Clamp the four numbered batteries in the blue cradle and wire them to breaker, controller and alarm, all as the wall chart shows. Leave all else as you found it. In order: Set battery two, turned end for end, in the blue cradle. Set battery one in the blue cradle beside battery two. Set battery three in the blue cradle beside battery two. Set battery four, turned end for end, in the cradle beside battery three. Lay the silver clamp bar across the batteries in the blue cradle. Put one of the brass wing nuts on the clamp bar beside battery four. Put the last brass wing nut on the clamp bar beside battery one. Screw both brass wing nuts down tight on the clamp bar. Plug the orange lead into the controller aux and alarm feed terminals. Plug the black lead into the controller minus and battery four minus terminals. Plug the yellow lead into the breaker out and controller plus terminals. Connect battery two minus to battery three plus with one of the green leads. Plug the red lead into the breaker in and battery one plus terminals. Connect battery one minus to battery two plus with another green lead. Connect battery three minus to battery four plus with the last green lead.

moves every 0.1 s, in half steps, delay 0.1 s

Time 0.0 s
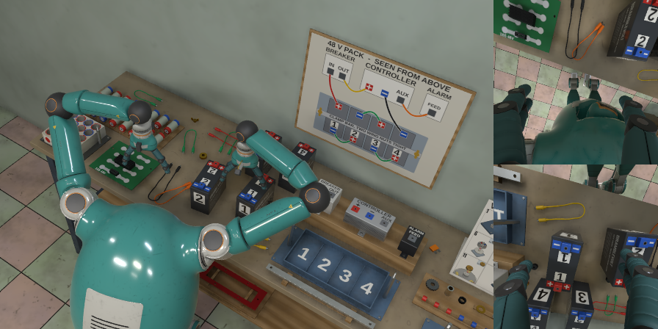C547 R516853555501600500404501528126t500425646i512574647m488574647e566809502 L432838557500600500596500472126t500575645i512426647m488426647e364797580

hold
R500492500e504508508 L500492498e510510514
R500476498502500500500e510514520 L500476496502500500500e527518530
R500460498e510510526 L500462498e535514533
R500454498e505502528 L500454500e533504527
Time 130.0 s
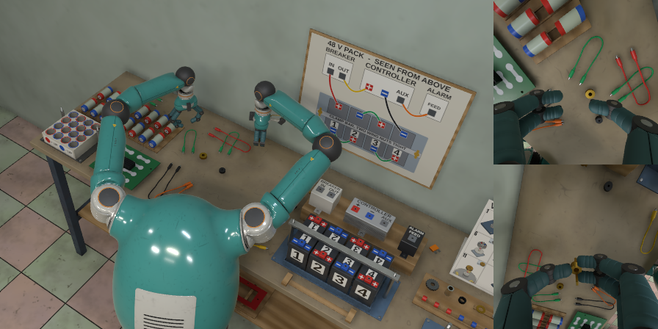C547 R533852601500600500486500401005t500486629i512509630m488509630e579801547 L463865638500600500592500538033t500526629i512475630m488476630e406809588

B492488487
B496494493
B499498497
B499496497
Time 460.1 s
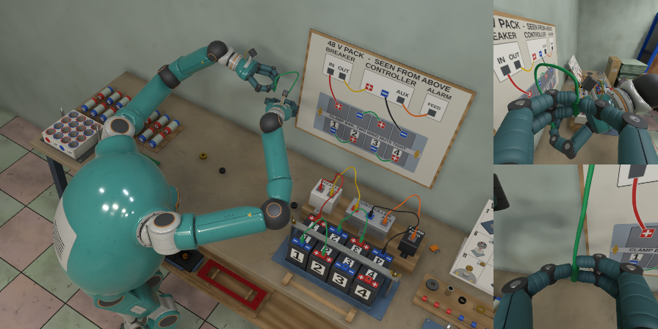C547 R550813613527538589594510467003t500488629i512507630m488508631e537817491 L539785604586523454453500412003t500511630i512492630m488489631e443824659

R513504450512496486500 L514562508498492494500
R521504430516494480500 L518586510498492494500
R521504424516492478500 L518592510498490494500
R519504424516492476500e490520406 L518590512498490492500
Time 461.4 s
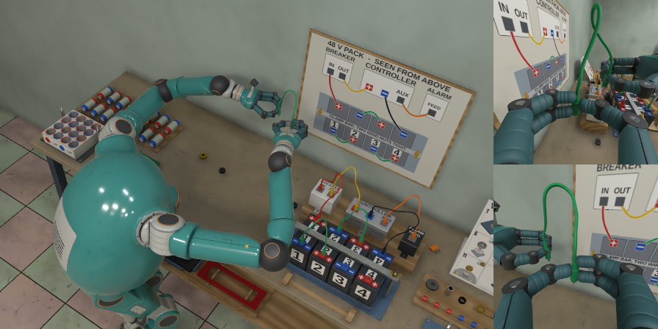C547 R556814589526514596596491475003t500488629i512507630m488508631e535825461 L546815608592515465464501407003t500511630i512492630m488489631e436844662

R500500500500500500500 B499498501
B499496502
B499494503
B499493503
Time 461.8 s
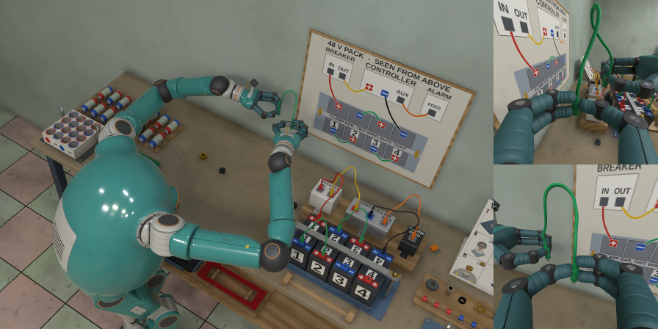C547 R556814588526514596597490476003t500488629i512507630m488508631e535825461 L546815607593515465465501406003t500511630i512492630m488489631e436844661

B498492504
B498490505
B497488505
B497487506
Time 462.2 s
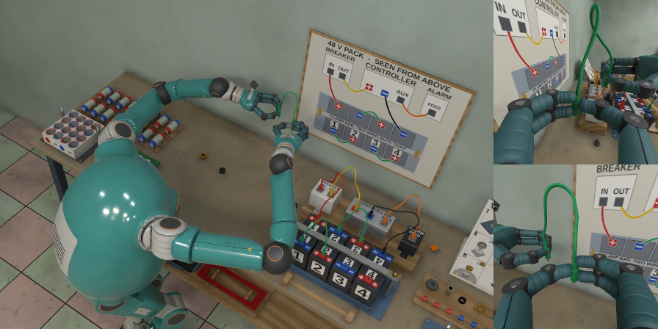C547 R556814586524514596597490477003t500488629i512507630m488508631e537825459 L546815605593515466466501406003t500511630i512492630m488489631e436844658

R500500498 B497486507
B497485508
B496483508
B496481508
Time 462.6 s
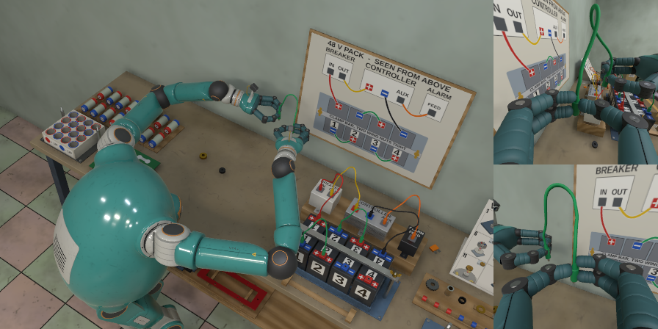C547 R557814583522514596597490479003t500488629i512507630m488508631e540825455 L546815602594515469468501405003t500511630i512492630m488489631e434844652

B496480509
B496479510
B495478511
B495477511
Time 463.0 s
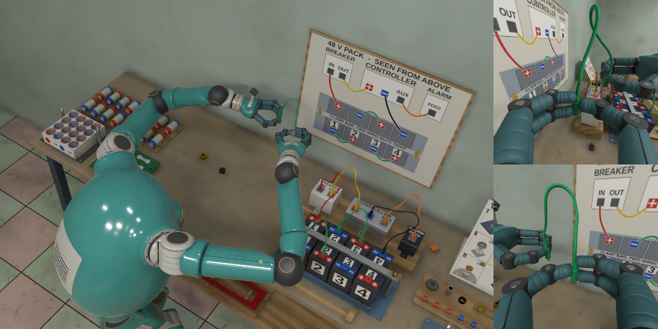C547 R558814578519514597598490482003t500488629i512507630m488508631e545825450 L546815596595515471471501404003t500511630i512492630m488489631e433844644

B495475512
B495473512
B494473513
L500500500 B494472513
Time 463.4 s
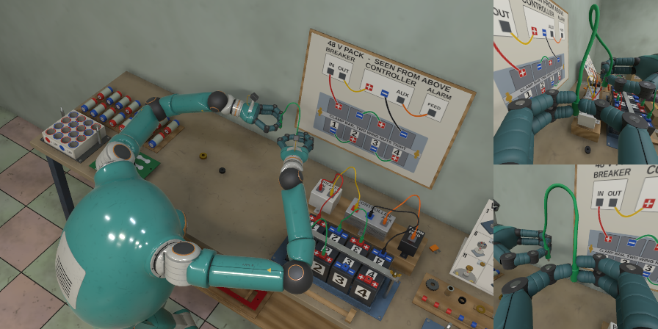C547 R559814572516514598598490485003t500488629i512507630m488508631e550825444 L547815590596515475474501403003t500511630i512492630m488489631e432844634

B494470514
B494469514
B493469515
B493468515
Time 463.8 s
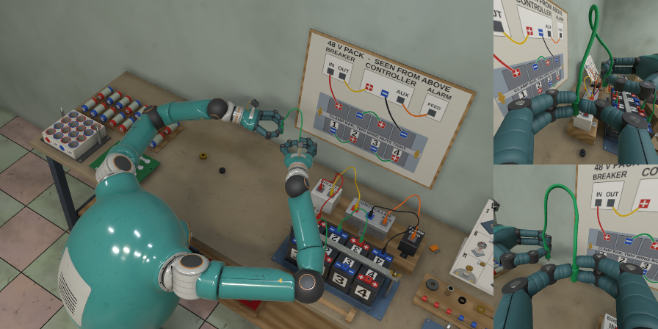C547 R560814565512514598599490490003t500488629i512507630m488508631e557825437 L547815583597515479478501402003t500511630i512492630m488489631e431844622

B493467516
B493466516
B493465517
B493464517
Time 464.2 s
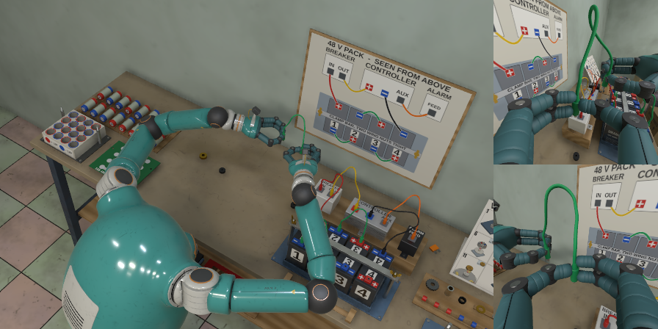C547 R562814558507514599599490494003t500488629i512507630m488508631e565825429 L548815575598515484483501401003t500511630i512492630m488489631e430844609

B492463517
B492462517
B492462518
B492462518
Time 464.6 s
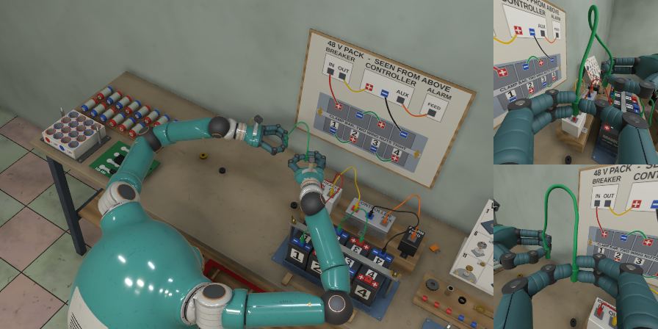C547 R565814549502514599600490500003t500488629i512507630m488508631e575825422 L550815565598515489488502401003t500511630i512492630m488489631e431844593

B492461519
B492461519
B492460519
B492460518
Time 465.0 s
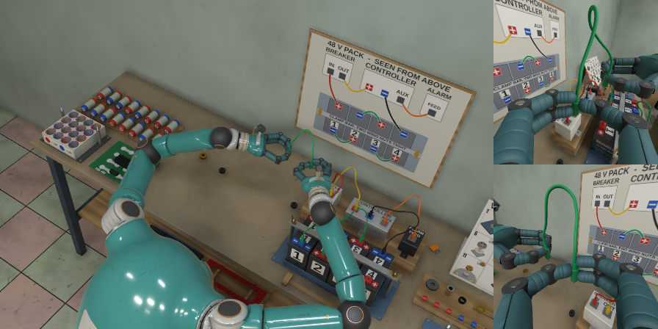C547 R568814541496514599599490506003t500488629i512507630m488508631e586825414 L553815556599515494494501400003t500511630i512492630m488489631e432844577

B492460519
B492459519
B492459519
B492459519
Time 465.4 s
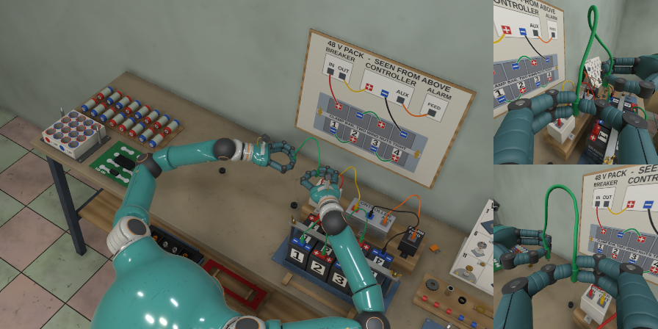C547 R573814532490514599599490511003t500488629i512507630m488508631e597825407 L556815547599515500500501400003t500511630i512492630m488489631e434844561

B491459520
B491459519
B492459519
B492459519
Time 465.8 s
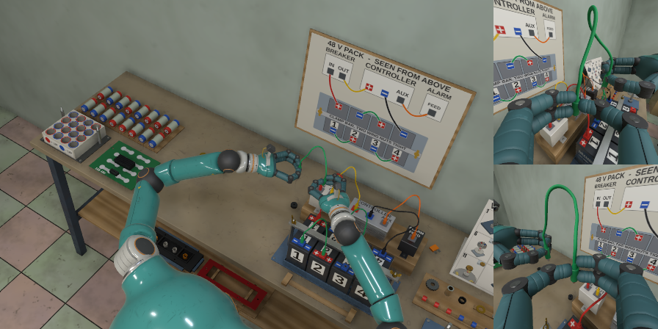C547 R577814524484514598598490517003t500488629i512507630m488508631e609825400 L560815537599515506506501400003t500511630i512492630m488489631e437844544

B492460519
B492460519
B492460519
B492460519
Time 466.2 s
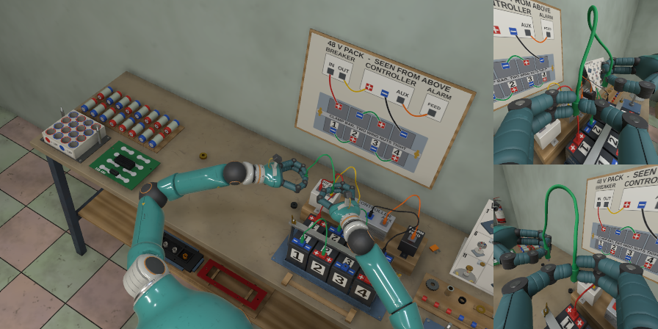C547 R582814516479514597597490523003t500488629i512507630m488508631e621825394 L564815528598515512512501401003t500511630i512492630m488489631e441844528

B492461519
B492461518
B492462518
B492462518
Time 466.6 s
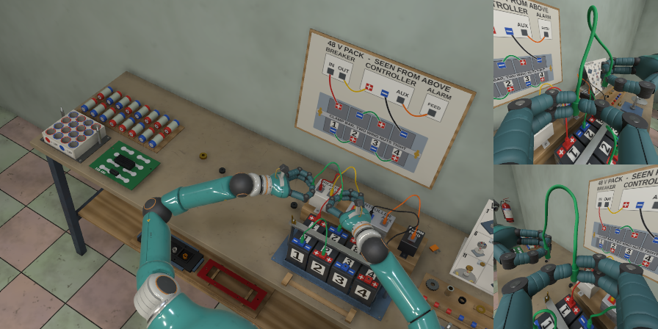C547 R588814508473514595595490528003t500488629i512507630m488508631e634825389 L569815520597515517517501402003t500511630i512492630m488489631e446844512

B492463518
B492463517
B493464516
B493465516
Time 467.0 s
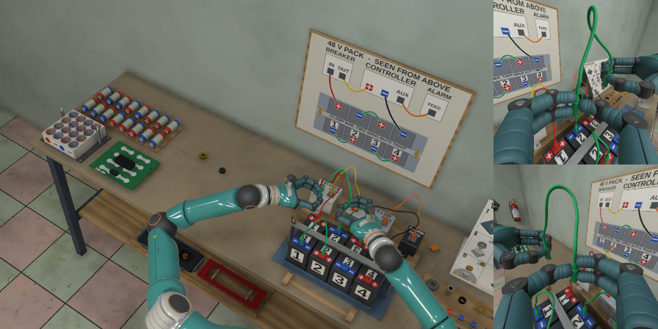C547 R593814502468514594594490533003t500488629i512507630m488508631e646825385 L574815512596515523523501403003t500511630i512492630m488489631e452844497

B493466516
B493467516
B493467516
B494468515
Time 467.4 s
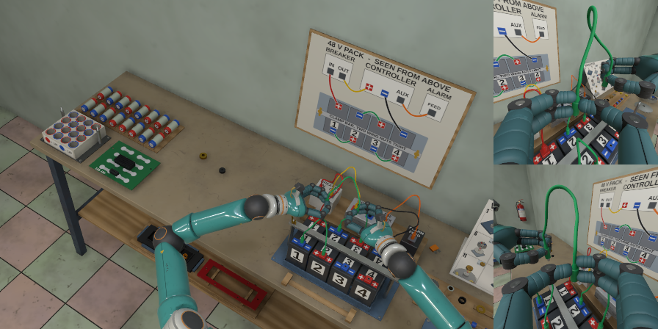C547 R598814496463514592592490538003t500488629i512507630m488508631e657825382 L578815505595515527527501404003t500511630i512492630m488489631e457844484

B494469514
B494471514
B494472514
B494473513
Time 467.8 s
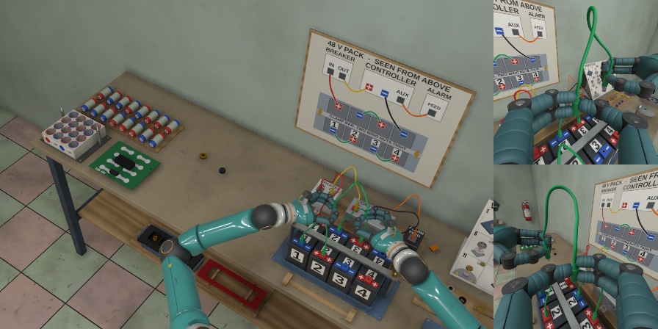C547 R603814491459514590590490542003t500488629i512507630m488508631e667825379 L583815499594515532532501405003t500511630i512492630m488489631e463844473

B494474512
B495475512
B495476511
B495477510
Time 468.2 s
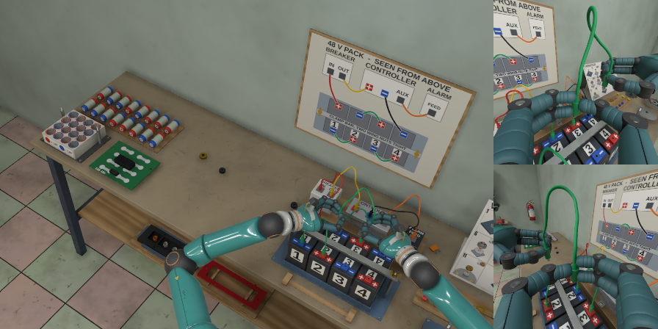C547 R607814486456514589589490545003t500488629i512507630m488508631e675825378 L587815494592515535535502406003t500511630i512492630m488489631e468844463

B495479510
B496480510
B496482509
B497483508
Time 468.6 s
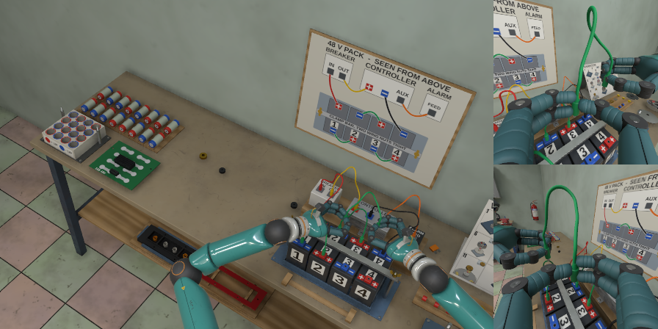C547 R611814483453514587587490548003t500488629i512507630m488508631e683825376 L590815490591515538538502408003t500511630i512492630m488489631e473844456

B497484507
B497485507
B497487506
B497489505
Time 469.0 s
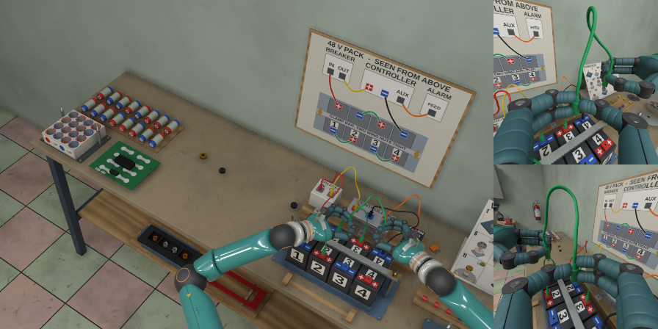C547 R614814481451514586586490550003t500488629i512507630m488508631e688825376 L593815488590515540540502408003t500511630i512492630m488489631e477844450

B498490504
B498492504
B498493504
B499494503
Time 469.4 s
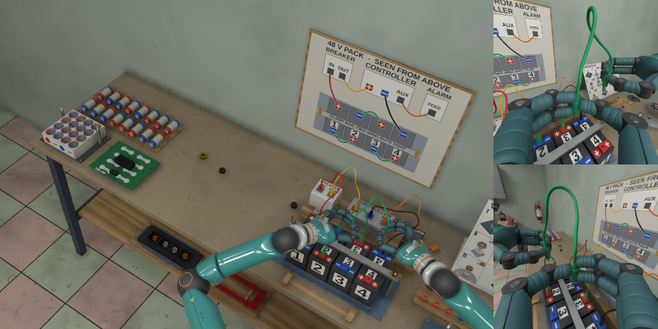C547 R616814480450514586585490551003t500488629i512507630m488508631e691825375 L595815486590515541541501409003t500511630i512492630m488489631e479844447

B500496502
B500498501
hold
hold
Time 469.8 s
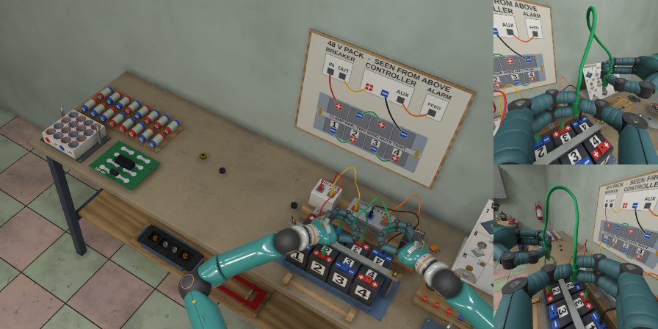C547 R616814479450514585585490552003t500488629i512507630m488508631e693825375 L595815486590515542542501409003t500511630i512492630m488489631e480844445

hold
R500500500
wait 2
R498524494496502498500 L504524496498494502500
R496552488494504496500 L508550492498488502500
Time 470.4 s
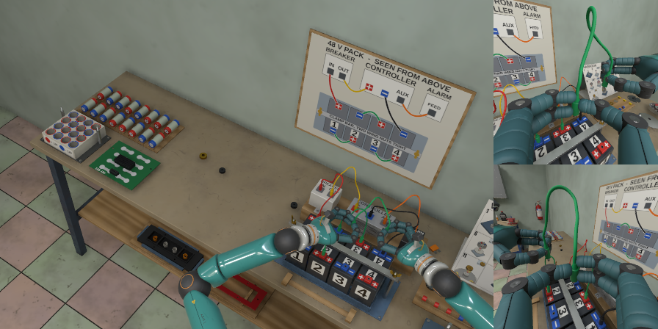C547 R616815479450514585585490551003t500488629i512507630m488508631e693825375 L595816485589515542542501409003t500511630i512492630m488489631e480844445

R496580484490504494500 L512576490498480504500
R494596480488504494500 L514592488496476504500
R494604478486506494500 L514598486496474504500
R494604480486506492500 L512596486496476504500
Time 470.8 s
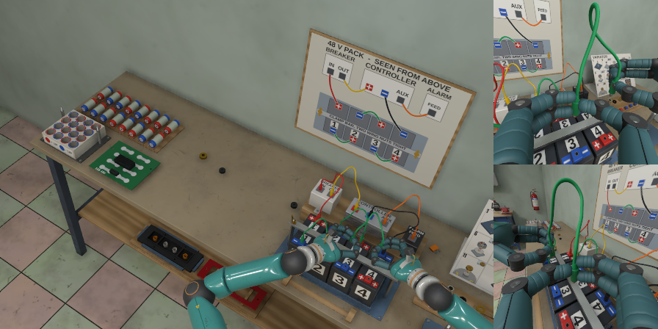C547 R615833475454523586586491549003t500488629i512507630m488508631e694832374 L598834483582519555556501417003t500511630i512492630m488489631e483855444

R496596486490504494500e500542496 L508586492498486502500
R496588492e500546494 L504578496
R498570498e500544494 L500562498
R500554500e498536494 L500548500
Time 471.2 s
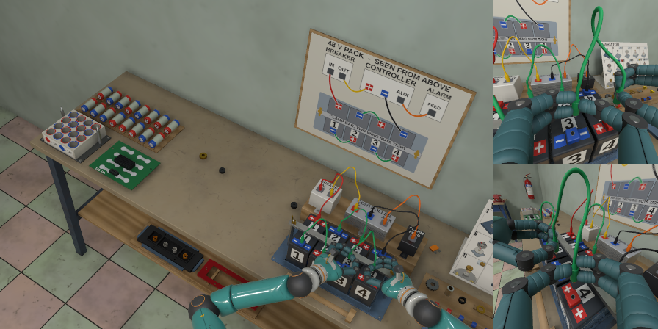C547 R614854472457530585587491548003t500488629i512507630m488508631e694843373 L599852482576521562563500422003t500511630i512492630m488489631e487869440

R500528500 L500524500
L500508500
L500502500
hold
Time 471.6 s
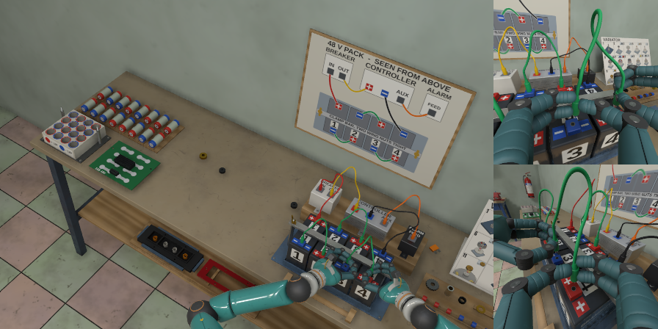C547 R614859472456529585587491548003t500488629i512507630m488508631e694848372 L599857482576521562563500422003t500511630i512492630m488489631e486873438

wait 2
R502506498 L498510502500500502500
R502514496502500500500 L496518504498498502500
R500516498 L496518502
R500512500 L498514500
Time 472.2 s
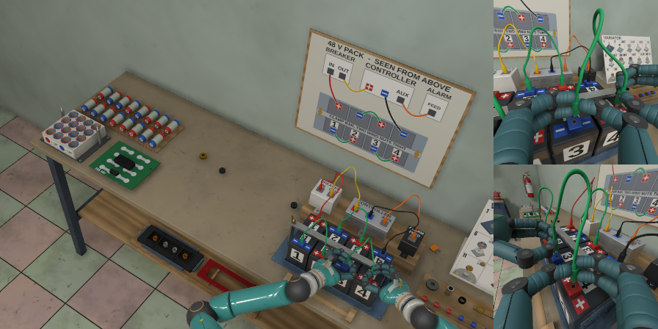C547 R614860472457529585587491548003t500488629i512507630m488508631e694849371 L599859483576522562563501423003t500511630i512492630m488489631e485874437

R500514500 L500514500
R500516500 L500518500
R500520500 L500520500
R500526500 L500524500
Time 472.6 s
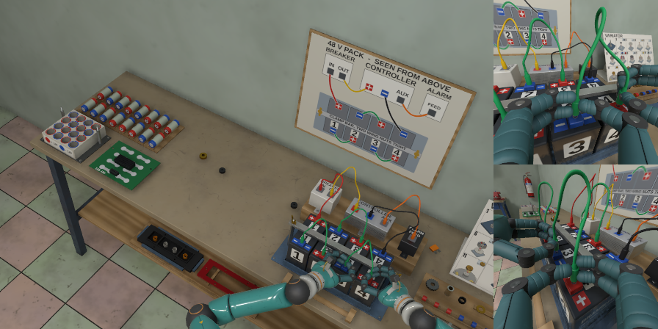C547 R614863472456528585587490548003t500488629i512508631m488508631e694851371 L598862483575521562563500423003t500511630i512492630m488489631e485876436

R500532502 L500530500
R502536502 L500534502498500502500
R502540502 L500532502m500523485
R502538502 L500538502e504528486
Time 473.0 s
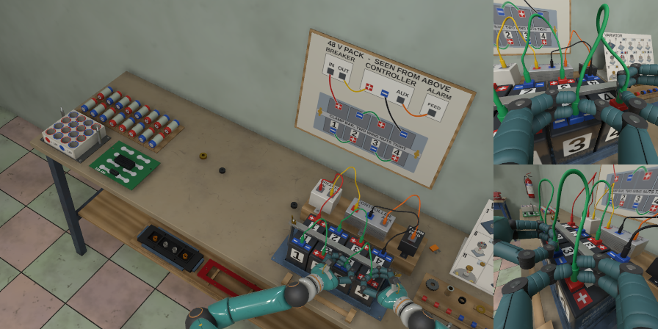C547 R614865472456527586587490548003t500488628i512508630m488508631e693854371 L598864482576520562563501423003t500511630i512492630m488489631e485878435

Le504530486
R502536502 L500536502
R502526502 L500526502
R502516502 L500516502
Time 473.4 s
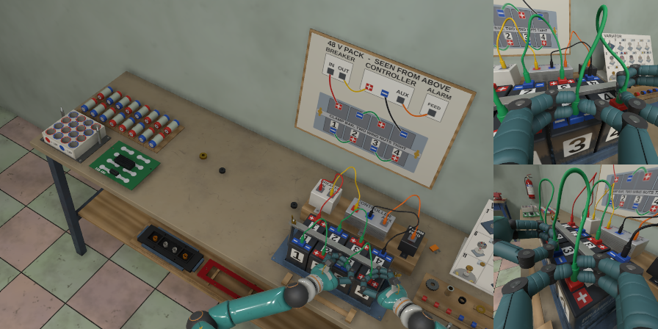C547 R614865472456527586587489548003t500488628i512508630m488508631e693854371 L598864482576519562563501422003t500511630i512492630m488489632e486880434

R502508502 L500508502
R502502502 L500502502
R502500502 L500500502
hold
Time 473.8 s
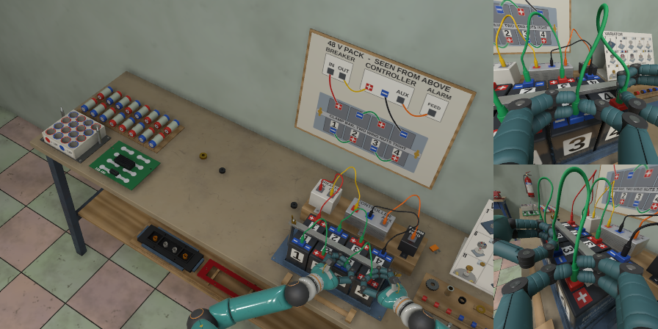C547 R614865472456529585587490548003t500488628i512508630m488508631e694853371 L598864482576522562563501423003t500511630i512492630m488489632e486880435

hold
Rt500520485i500483488m500481487 Lt500479483i500516489m500521486
Rt500510494i500494495m500493494 Lt500490492i500505495m500509493
Rt500496500i500507499m500506498 Lt500504498i500492499m500496498
Rt500491502i500512500m500512499 L500500500t500510500i500488500m500491499
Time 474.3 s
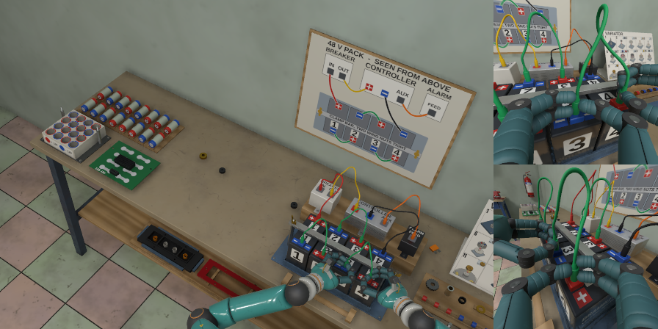C547 R614865472456529585587491548004t500488629i512508631m488509631e694853371 L598864483575522562563501423004t500512630i512492630m488489632e486879435

Rt500490502i500513500m500513500 Lt500511501i500487501m500489499
R500502500t500491502i500509501m500509501 Lt500508501i500492502m500492501
Rt500497500i500503501m500503501 Lt500503500i500497501m500497500
Rt500500499
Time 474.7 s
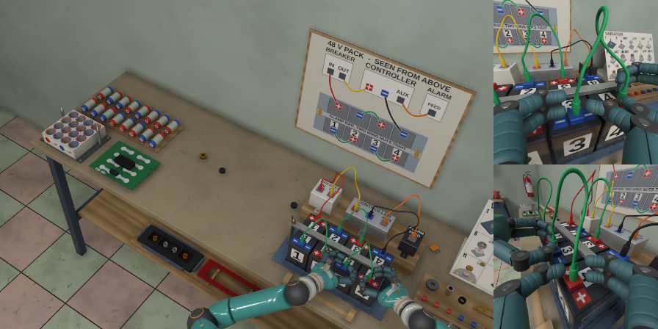C547 R614865472457529585587490548026t500477630i512521630m488521630e694853371 L598863483575522562563501423025t500522630i512480631m488480630e486879435

Rt500502499i500499500 Lt500499500
hold
R500500500
L500500500
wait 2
R502500498 L498500498
R504498492 L494498496
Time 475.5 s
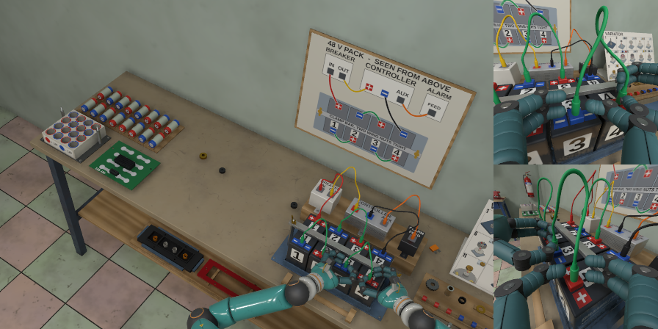C547 R614865472457529585587490548024t500479629i512520631m488520631e694853371 L598863482575522562563501423024t500521630i512480631m488480630e486879435

R508496486 L488496490
R510492478 L482492484
R513486472 L476484480
R515478468e519466470 L472476479
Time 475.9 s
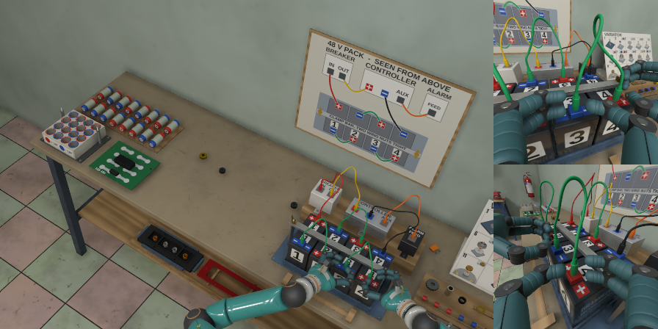C547 R616863468457529585587490548024t500479629i512520631m488520631e695852368 L595862480575522562563501423024t500521630i512480631m488480630e483879434

R515464472e518456474 L476464480
R512448478 L482448484
R508452486 L488454490
L494478496
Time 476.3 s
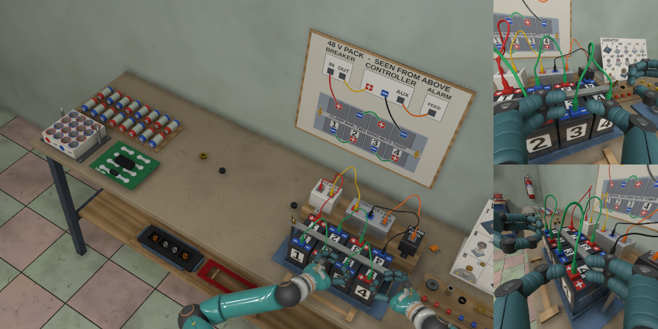C547 R619854462457529585587490548024t500479629i512520631m488520631e699843362 L590852476575522562563501423024t500521630i512480631m488480630e479874435

R500496500 L500496500
hold
hold
hold
R510456482t500495500i500505500m500504500 L484458488t500505500i500496500m500496500
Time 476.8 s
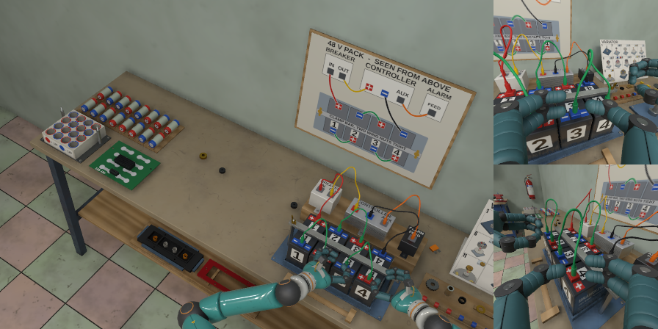C547 R619852462457529585587490548024t500479629i512520631m488520631e699841362 L590851476575522562563501423024t500521630i512480631m488480630e479872436

R519412464t500488501i500513501m500513501 L468416477t500513501i500487501m500487501
R521390456t500488501m500512501 L463396471
R517402462e503420454 L470408475i500491501m500491501
R510438478t500496501 L482442486
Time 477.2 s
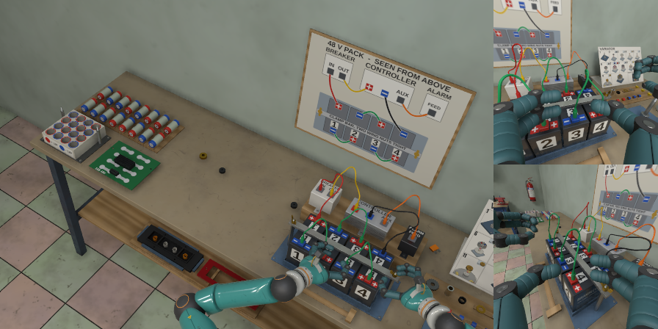C547 R623837456457529585587490548042t500470630i512529632m488529632e701828355 L584836471575522562563501423043t500531630i512471632m488471631e476862439

R504480494
hold
R500500502
hold
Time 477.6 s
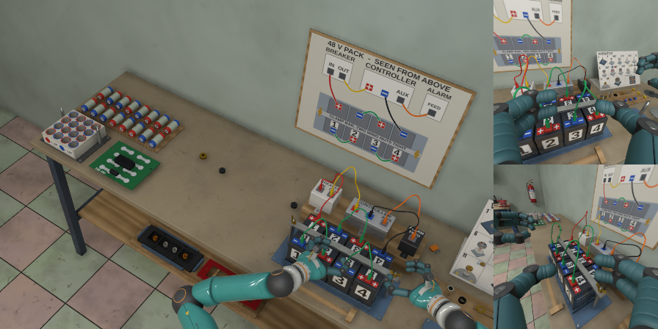C547 R624829453457529585587490548050t500466631i512533632m488533632e701822351 L582829469575522562563501423050t500534630i512467632m488467632e475857441

hold
L500500500
hold
hold
